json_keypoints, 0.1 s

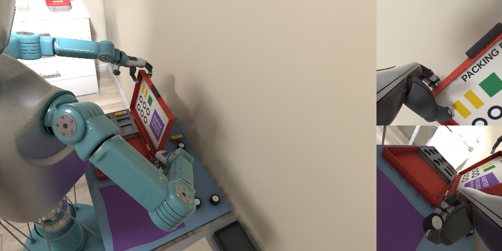R 288 -382 76, 0 -2 -100, 63 78 -1, 35, tips 15 21 124, 21 71 125, 4 71 125. L 602 -123 265, 23 -20 -95, -71 63 -31, 50, tips 15 -14 124, 21 -79 125, 4 -79 125. Base. Camera -270 -560 986, 68 13 -72, 34 -93 16
{"right": {"points": [287.6, -380.2, 195.6, 270.5, -403.6, 75.9, 305.3, -360.5, 75.4], "thumb": [15.1, 20.6, 124.4], "index": [21.0, 71.2, 125.1], "middle": [4.1, 71.0, 125.3]}, "left": {"points": [574.0, -98.9, 379.7, 576.7, -100.9, 254.8, 626.6, -145.0, 276.1], "thumb": [15.2, -14.4, 124.4], "index": [21.1, -79.3, 125.4], "middle": [4.1, -79.4, 125.1]}, "base": [0.0, 0.0, 0.000]}

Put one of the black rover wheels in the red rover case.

{"right": {"points": [274.3, -334.9, 212.6, 262.2, -350.2, 92.5, 287.5, -318.6, 92.8], "thumb": [15.2, 25.6, 123.4], "index": [21.1, 69.3, 124.4], "middle": [4.1, 69.1, 124.6]}, "left": {"points": [574.2, -98.9, 379.6, 577.0, -100.9, 254.7, 626.8, -144.9, 276.0], "thumb": [15.4, -14.1, 124.4], "index": [21.0, -78.7, 125.5], "middle": [4.2, -79.3, 125.1]}, "base": [0.2, 0.1, 0.000]}
